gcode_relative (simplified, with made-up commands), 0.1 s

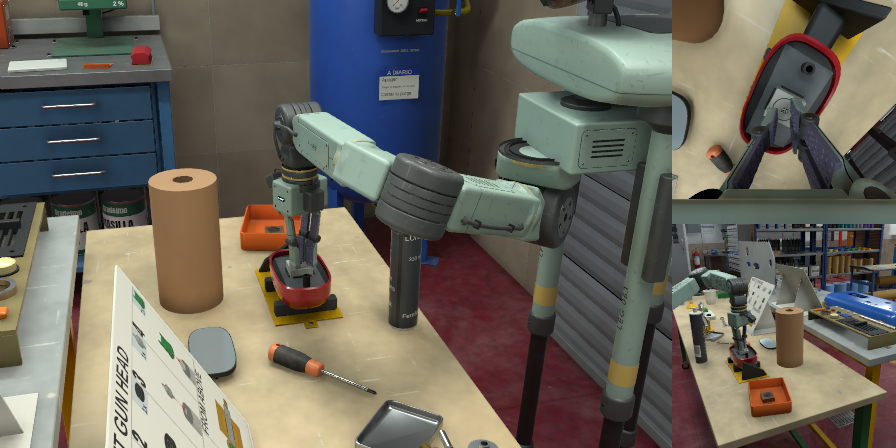R 595 -144 95, 0 0 -100, -87 -50 0, 16. Base. Camera 805 1086 690, -20 -90 -39, -98 21 1

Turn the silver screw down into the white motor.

G91 G1 X-0.6 Y-0.8 Z0.1 A0.0 B0.0 C11.0 S15.6
